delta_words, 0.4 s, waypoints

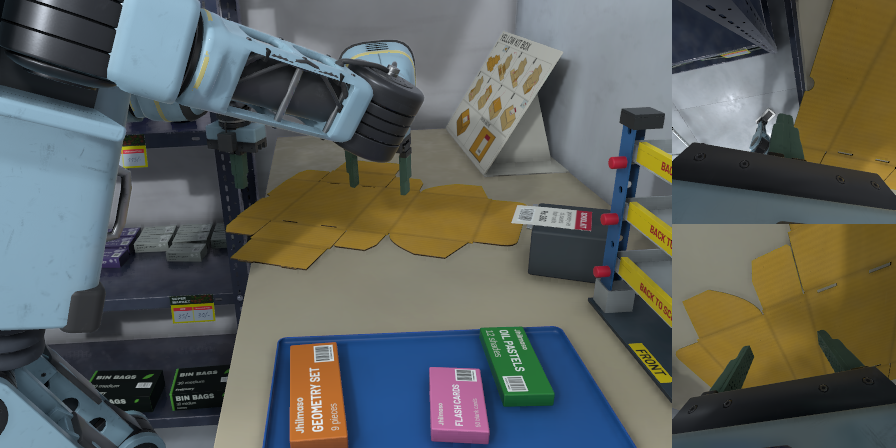R 61 369 1028, 5 99 9, -87 0 49, 90. L -214 404 1171, -1 100 1, 93 1 -37, 0. Base. Camera 454, -2 40 92, 100 5 0

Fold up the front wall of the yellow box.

R left 16 down 30 away 44 tipaway 1 ccw 7 tipright 1 L tipaway 0 B500500500
